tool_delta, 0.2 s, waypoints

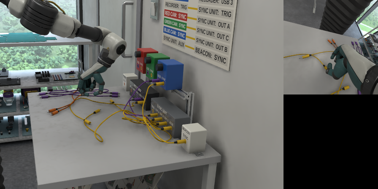R -182 424 1229, 10 98 -18, -99 12 10, 7, tips 18 31 107, 18 63 108, 6 43 74, -10 40 66, -22 39 59. Base. Camera 494, 1 31 95, 100 -3 0

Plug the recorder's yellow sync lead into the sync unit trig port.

R546496536503492433499t500501500i500500500m500500500r500500500l501500499 B500500500
